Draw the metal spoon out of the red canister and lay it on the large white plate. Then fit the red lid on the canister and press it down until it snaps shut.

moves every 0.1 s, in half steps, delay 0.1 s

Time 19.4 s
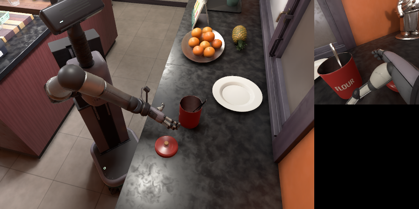C552 R512696394578547542548499412080t513469589i518610590m503611591r489611588e425620377

R534520504505488494500
R563534511508480491500
R580542519508476488500
R582540526508476488500e545598457
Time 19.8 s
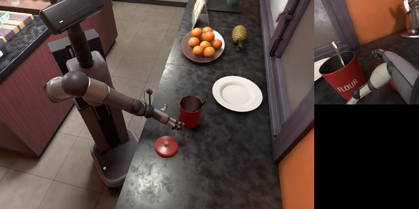C552 R518699396576543548554500416080t513469589i518610590m503611591r489611588e428625374

R572532531507480490500t500503503i500497503m500497503r500497503e538590464
R557522533505486491500i500497502m500499501e527578471
R541514529504490493500t500502502i500497502m500498502e520564478
R526508522t500502502i500496502e512544484
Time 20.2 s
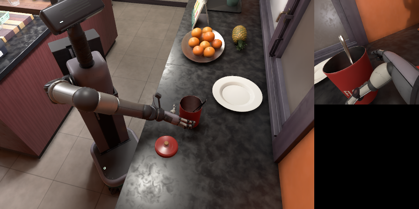C552 R529704400573537558562500422080t513471591i518608592m503609592r489609590e434638369

Rt500507504i500494503m500497501e505524491
Rt500500499i500499500m500499500
Rt500500501i500498502m500496503r500495504
Rt500500501i500499502r500494504
